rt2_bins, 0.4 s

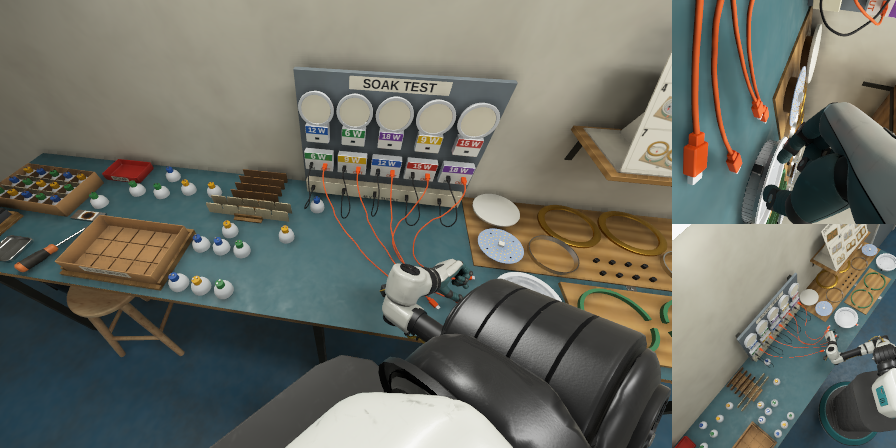R 121 -509 58, -70 -44 -56, 53 -85 0, 14, tips 15 27 124, 15 67 126, 7 44 74, -10 40 66, -21 39 59. Base. Head -36 50. Camera 52 -50 717, 52 -38 -76, -59 -81 0

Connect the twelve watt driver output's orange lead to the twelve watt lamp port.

0 128 128 95 129 129 125 220 128 128 128 128 128 128 128 128 128 128 128 128 128 128 128 128 128 128 128 128
